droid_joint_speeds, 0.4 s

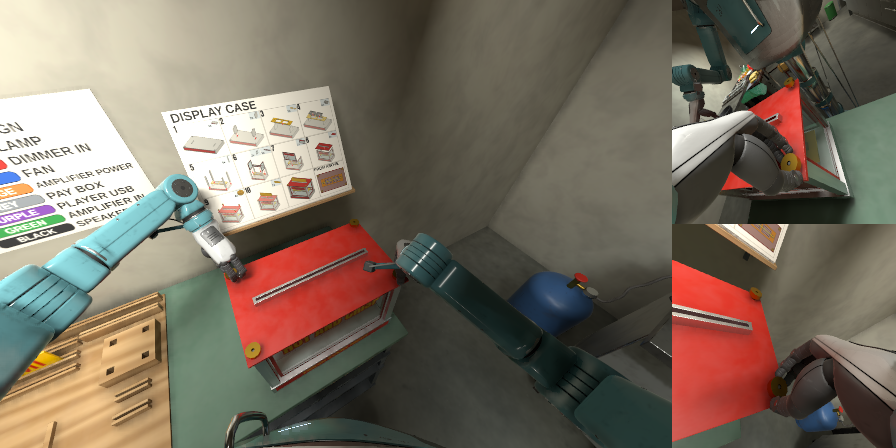R joints 27 25 -45 114 4 -96 62, 441 -158 291, 0 0 -100, 96 -28 0, 25, tips 8 25 124, 22 66 126, 4 64 125. L joints 53 36 -50 63 93 -100 -105, 441 267 292, 0 -1 -100, 56 83 -1, 26, tips 16 -24 124, 21 -66 126, 4 -64 126. Torso joints 564. Base. Head 0 45. Camera 97 -1 805, 71 0 -70, 0 -100 0

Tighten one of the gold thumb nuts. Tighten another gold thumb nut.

[0.13, 0.59, -0.03, -0.04, 1.20, 1.14, -1.46, 0.60, 0.012, -0.014, 0.000, -0.001, 0.015, 0.000, 0.000, 0.023, 0.001, -0.55, 0.50, 0.31, 0.87, -0.04, 1.07, 1.62, 0.60, -0.003, 0.007, 0.000, 0.000, -0.017, -0.002, 0.002, -0.027, -0.003, 0.001, 0.000, 0.000, 0.000, 0.00, 0.00]
